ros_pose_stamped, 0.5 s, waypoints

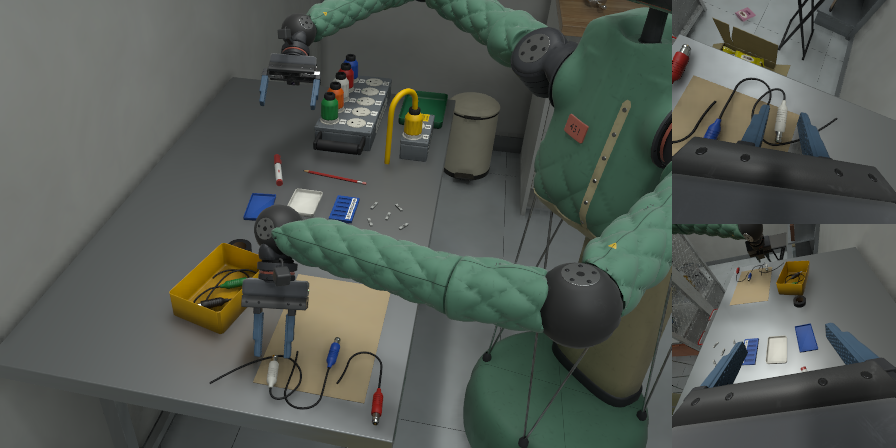R 642 -486 222, 48 71 -51, 84 -54 3, 110. L 932 83 61, 33 52 -79, 85 -52 0, 40. Camera 1204 826 907, -38 -71 -59, -89 46 1
right_pose: {position: {x: 0.6419, y: -0.4858, z: 0.2222}, orientation: {x: -0.760, y: -0.422, z: -0.441, w: 0.224}}
right_gripper: {position: 0.1100}
left_pose: {position: {x: 0.9318, y: 0.0834, z: 0.0611}, orientation: {x: -0.824, y: -0.462, z: -0.286, w: 0.157}}
left_gripper: {position: 0.0400}

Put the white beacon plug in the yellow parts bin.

right_pose: {position: {x: 0.6422, y: -0.4858, z: 0.2220}, orientation: {x: -0.760, y: -0.422, z: -0.441, w: 0.223}}
left_pose: {position: {x: 0.9368, y: 0.0933, z: 0.0211}, orientation: {x: -0.820, y: -0.470, z: -0.283, w: 0.162}}
left_gripper: {position: 0.0280}
